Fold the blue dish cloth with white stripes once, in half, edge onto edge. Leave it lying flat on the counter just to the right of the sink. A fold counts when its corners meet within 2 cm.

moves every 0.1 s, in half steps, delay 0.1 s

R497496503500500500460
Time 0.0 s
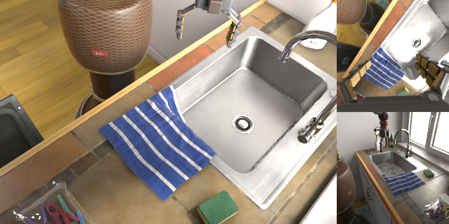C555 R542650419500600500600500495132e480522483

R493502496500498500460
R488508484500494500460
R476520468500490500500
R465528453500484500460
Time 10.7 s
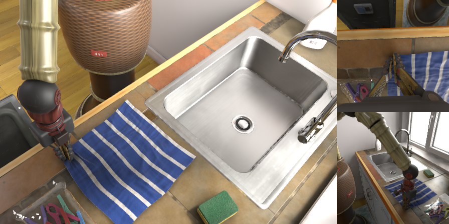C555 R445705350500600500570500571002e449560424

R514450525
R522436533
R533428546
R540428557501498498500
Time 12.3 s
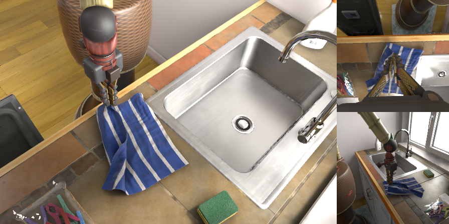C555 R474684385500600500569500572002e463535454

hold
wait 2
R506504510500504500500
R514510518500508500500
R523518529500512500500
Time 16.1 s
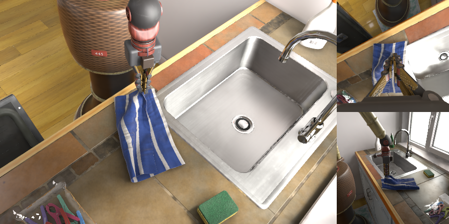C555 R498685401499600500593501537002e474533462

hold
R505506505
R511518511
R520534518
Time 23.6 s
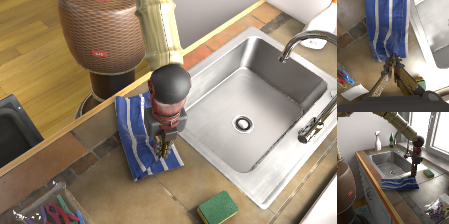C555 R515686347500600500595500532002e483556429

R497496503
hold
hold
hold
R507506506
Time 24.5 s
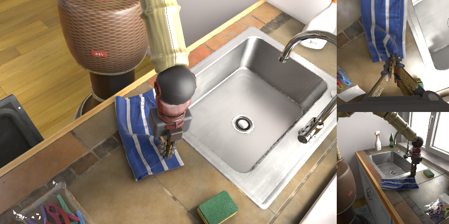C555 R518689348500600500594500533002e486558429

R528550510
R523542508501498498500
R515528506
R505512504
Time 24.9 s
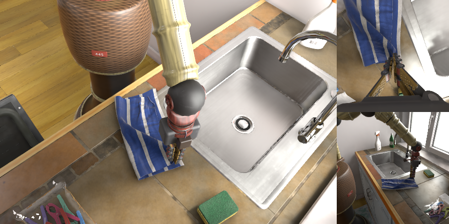C555 R524700350500600500594500534002e490565426

hold
hold
hold
R499498502
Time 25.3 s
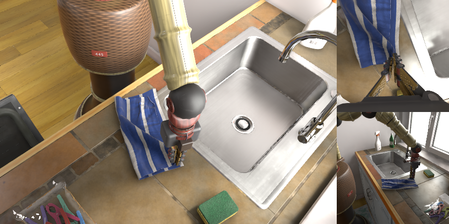C555 R525702350500600500594499534002e491566426

R499498502500500500534
R499498502
R499500502
R509500507
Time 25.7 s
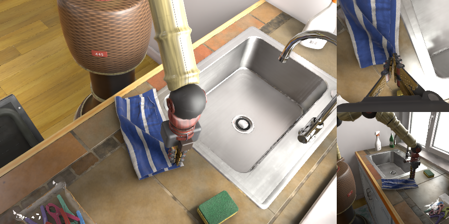C555 R525702350500600501594499534002e491566426

R520498510
R531496515
R537498517
R533502515
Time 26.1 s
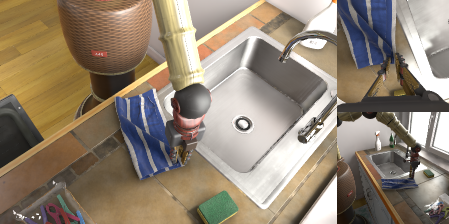C555 R529703351500600501594500534020e493567426

R526506511
R512506508
hold
R499500504500500500500
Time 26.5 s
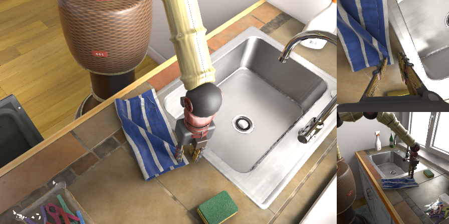C555 R535704353500600500594500534036e496568427

hold
hold
hold
R497484503
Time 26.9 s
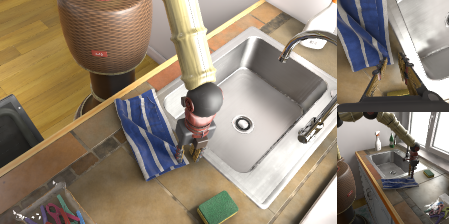C555 R535704353500600500594500534036e497568427

R496466507
R491442518
R484430535
R469444566
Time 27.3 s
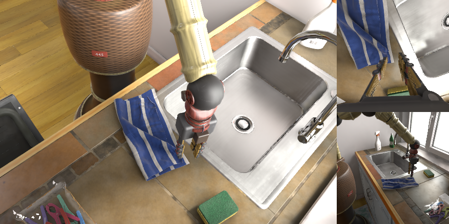C555 R534697355500600500594500534036e495564429

R456470592
R449492608
R450496606
R449500608
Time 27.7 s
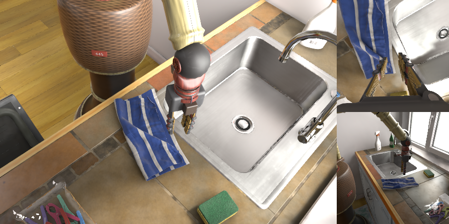C555 R526692373500600500594500534036e490551440

R449500608
R451498609
R452498605
R455498593
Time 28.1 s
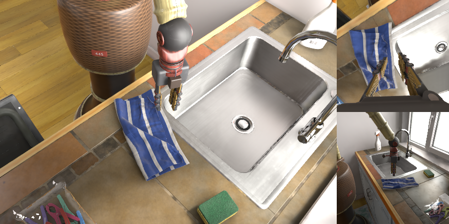C555 R517692394500600500594500534036e485542452

R462498579
R472498557
R482500536
R491498518
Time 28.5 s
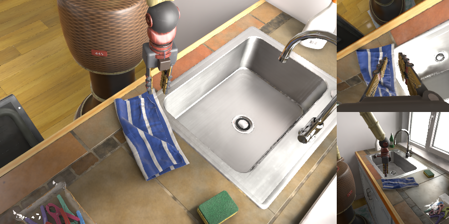C555 R510692408500600500594500534036e481537460

hold
hold
hold
hold
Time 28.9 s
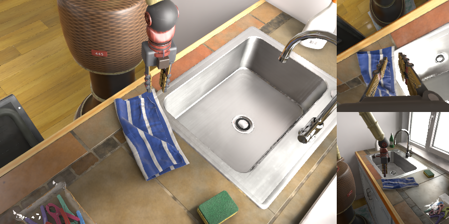C555 R510693410500600500594500534036e481536461

R491504495498504499500
R485512487498506499500
R477522479500510500500
R476526475500510500500
R481530480
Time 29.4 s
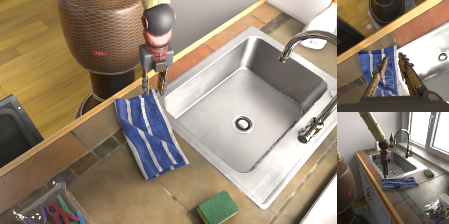C555 R507695407500600500595500531036e480538458

R490528491
R496522499
R499514502
R497506503
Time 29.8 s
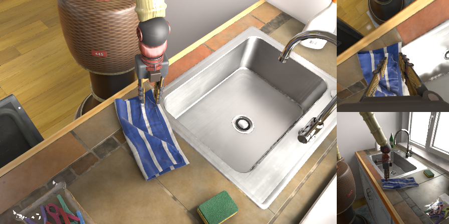C555 R505702404500600500596500528036e481542453

hold
R498498501500502500500
R499498504500502500464
hold
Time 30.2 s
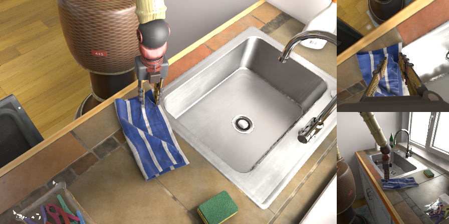C555 R505703404500600500596500528036e481543453

hold
R498496501
hold
hold
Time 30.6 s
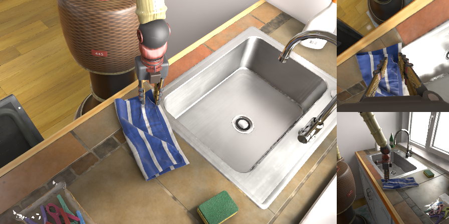C555 R505703404500600500596500527031e481543453

hold
hold
hold
hold
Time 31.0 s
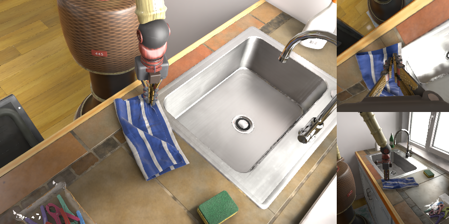C555 R505703404500600500596500527002e481543453

hold
hold
hold
hold
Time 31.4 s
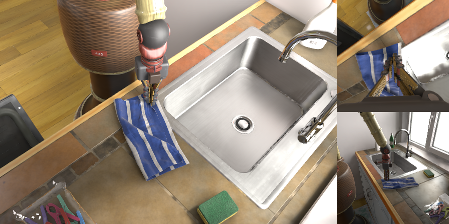C555 R505703404500600500596500527002e481543453

R496496501
hold
R496498501
R495498503
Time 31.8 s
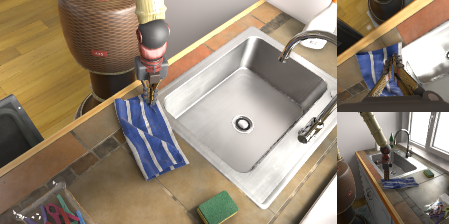C555 R505703404500600500596500527001e481543453

R493500502
hold
hold
hold
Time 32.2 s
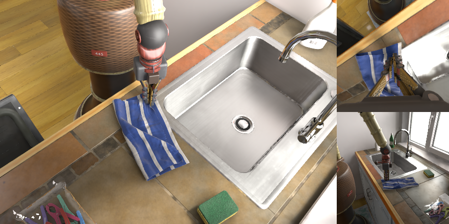C555 R504703404500600500596500527001e481543452

R499484504500494500500
R500470506500490500500
R502458515498484499500
R503456528500482500500
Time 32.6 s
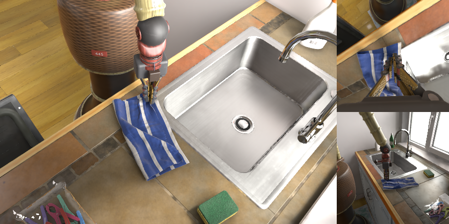C555 R504700404500600500595500531001e480541454

R504466532500482500500
R504482530500486500500
R503494519
hold
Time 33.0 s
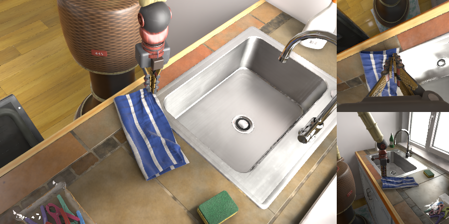C555 R505695410500600499591501542001e479537460

hold
hold
R497496503500498500500
hold
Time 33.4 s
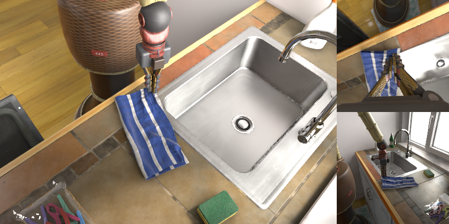C555 R505695410500600500591500542001e479536461

hold
hold
R504506509
R507514519501498498500
R508524523501496498500
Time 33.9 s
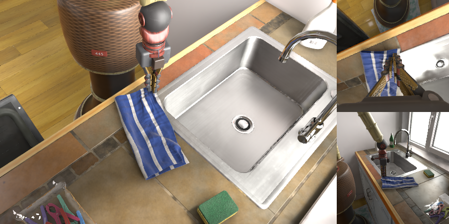C555 R506695411500600500591500542001e480537461

R508526523501494498500
R503524518
R501516511500498500534
R500506506
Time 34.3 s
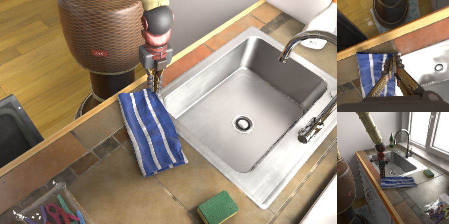C555 R508701415500600500589500545001e482539459

R499500504
hold
hold
hold
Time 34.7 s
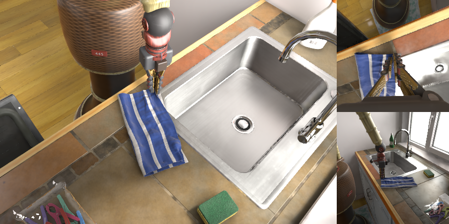C555 R508702415500600500589500545006e483540459

hold
hold
hold
hold
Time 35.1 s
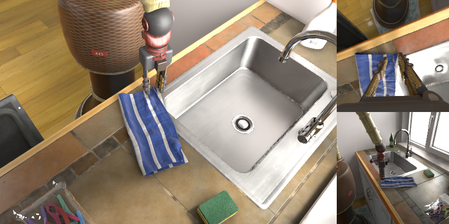C555 R508702415500600500589500545036e483540459

R499498502
R507498506
R516498511
R523498515
R523500515
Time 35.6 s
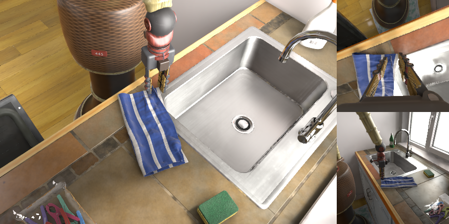C555 R510702416500600500589500545036e484540459

R519504514
R514508510
hold
hold
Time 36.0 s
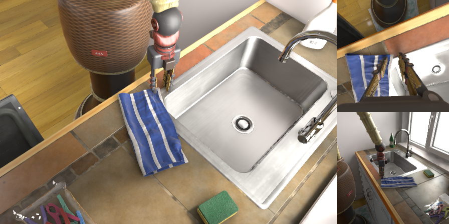C555 R514704418500600500589500545036e486541459

hold
hold
R499484504
R497466503500500500540
R497438497500502500540
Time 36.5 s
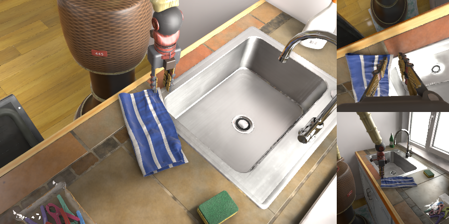C555 R514702418500600500589500545036e486541460

R494422486500504500540
R486414461500506500540
R478418436502506501540
R474426414502508501540
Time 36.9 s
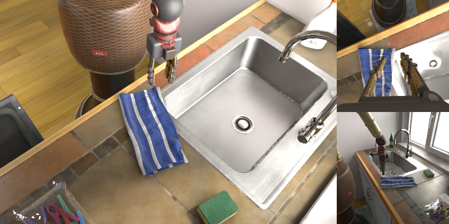C555 R512687413500600500591500543053e481533466

R470436405500508500540
R469440402500506500534
R469440408500506500500
R474446420
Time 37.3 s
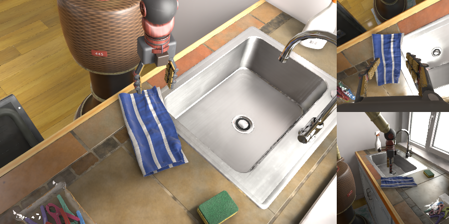C555 R507675394501600501592499538089e476531463

R479454434498504501500
R484466452498504501500
R488478470
R493488488
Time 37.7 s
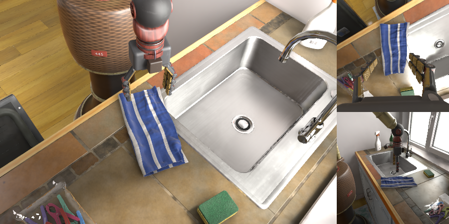C555 R503667381500600501594499535100e474531459

hold
R498496501
hold
hold
R499512502500502500460
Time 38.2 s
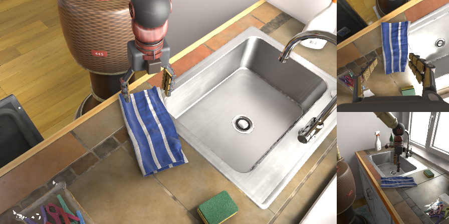C555 R503666380500600500594500535100e473531458

R503530503
R506554502500504500500
R508572502500504500500
R510590503500506500500
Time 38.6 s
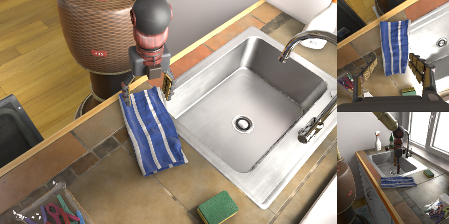C555 R503672380500600500594500534100e475534455

R512602503498506499500
R510598503
R507586504
R503564503
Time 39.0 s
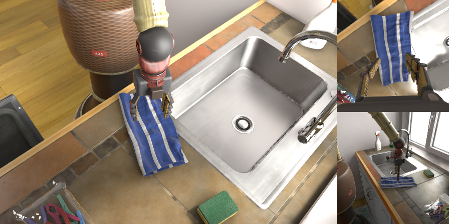C555 R506692380500600501595500531076e480544445

R499546504
R498530501
R498520501
R496510491500494500500
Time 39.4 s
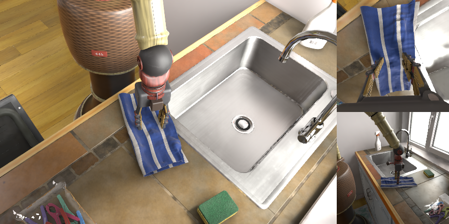C555 R507703380500600500595500531060e482550440

R491502479500486500500
R489500466500480500500
R487500459500478500500
R486500454498476499500
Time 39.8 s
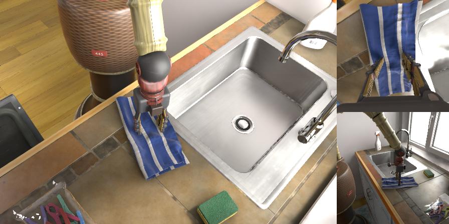C555 R506705376500600500592500538060e482553437

R486500454498476499500
R485500456500476500500
R485500456500476500500
R485498456500476500500
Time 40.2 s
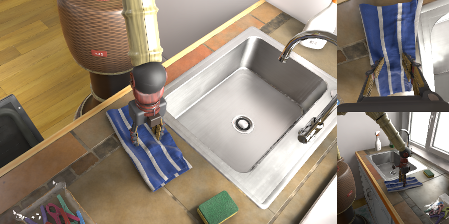C555 R503705367500600500585500552060e480556433

R487500459498476499500
R487500465498480501500
R490498475498484501500
R494498486
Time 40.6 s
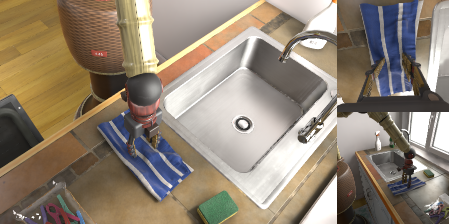C555 R501705358500600500576500565060e479559429

R497500495500496500500
hold
hold
R496488505
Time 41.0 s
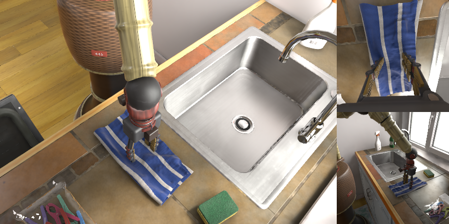C555 R500705356500600500573500568060e479560427

R498472506500500500540
R499452504
R502434507
R506418510
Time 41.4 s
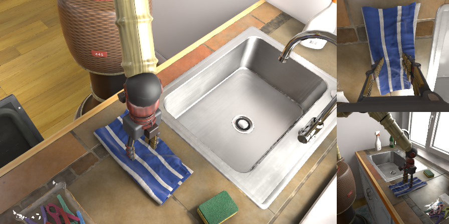C555 R500701356500600500573500568060e478557429

R510408515
R514404518
R514408518
R512422518
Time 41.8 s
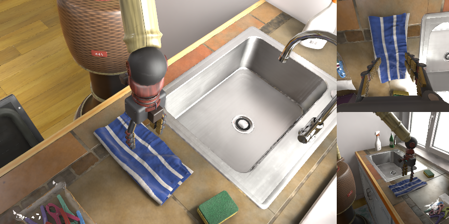C555 R503683358500600500573500568081e477547437

R509434513
R506452510
R504468507
hold
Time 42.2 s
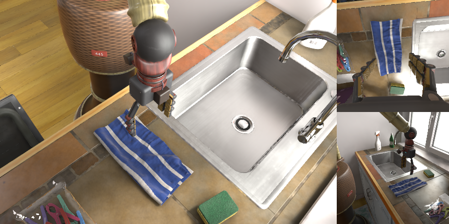C555 R505670361500600500573500568101e477541444

R499492504
hold
hold
hold
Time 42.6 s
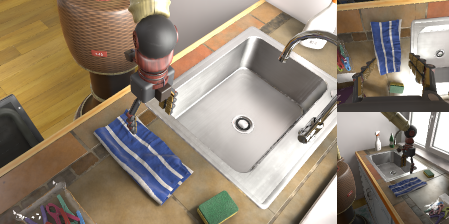C555 R505669361500600500573500568100e477540445

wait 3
R492506512500500500460
R485516525500500500460
R476532543500500500460
R471540552498498499500
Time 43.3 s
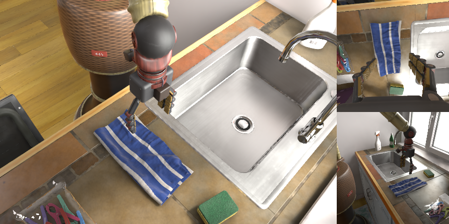C555 R504671363500600501573500568100e476540445

R465554567
R461562574
R457568579
R458566576500498500500
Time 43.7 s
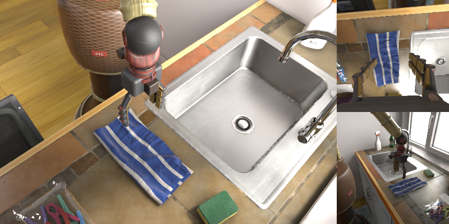C555 R498681375500600500573500569100e474539449

R463564566500498500460
R470562554500500500460
R482554536500500500460
R488544522500500500461
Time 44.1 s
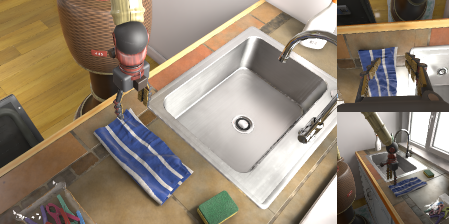C555 R491695388500600499572500569075e473541449

R493530510
R496518505
R499508504
R497500503500500500461
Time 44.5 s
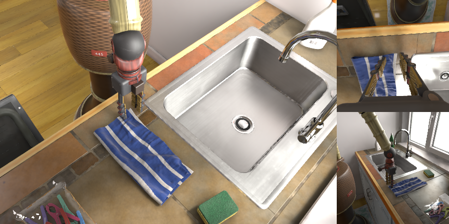C555 R490703391500600500572500569039e473544446

R494496498
R491496493
R490498493
R488498492
